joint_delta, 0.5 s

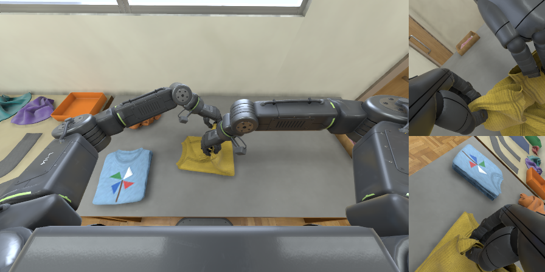R joints 85 41 -97 126 80 -55 2, 369 -25 936, -1 -15 -99, 10 98 -15, 2, tips 14 34 103, 18 49 105, 3 48 105, -11 44 103, -23 45 92. L joints 68 27 -76 92 95 -56 -36, 490 -34 937, 0 -15 -99, 1 99 -15, 1, tips 14 -36 102, 18 -50 106, 3 -50 105, -11 -44 102, -23 -46 92. Torso joints 725. Base. Head 0 54. Camera 127 8 1385, 58 0 -82, 0 -100 1

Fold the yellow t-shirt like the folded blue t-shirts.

R500498500499499500501498t501513495i499490496m501497499r500500500l500500500 L500501500501501500499499t500489496i499511496m501504498r500500500l500500500 B500499500
